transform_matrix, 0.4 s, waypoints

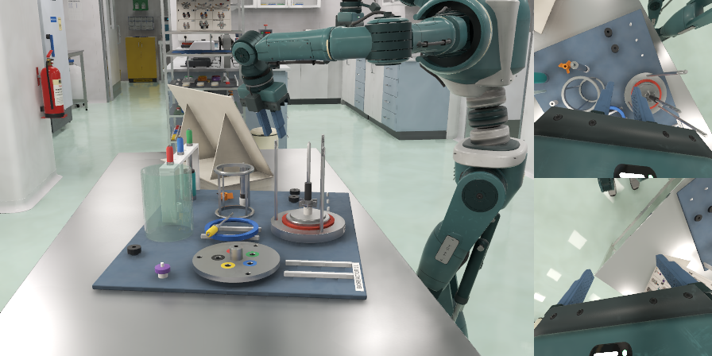R 407 -88 378, 0 0 -100, 0 100 0, 110. L 383 461 226, -8 -38 -92, -98 21 0, 32. Base. Camera -219 1592 474, 46 -84 -27, -88 -48 0
right matrix: -1.000 0.001 0.001 0.407 0.001 1.000 -0.001 -0.088 -0.001 -0.001 -1.000 0.378; gripper: 0.110
left matrix: -0.190 -0.978 -0.082 0.383 -0.900 0.207 -0.385 0.461 0.393 0.000 -0.919 0.226; gripper: 0.032
base: 0.000 0.000 0.000

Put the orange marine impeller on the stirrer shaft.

left matrix: -0.231 -0.973 -0.003 0.469 -0.973 0.231 -0.015 0.426 0.016 0.000 -1.000 0.195
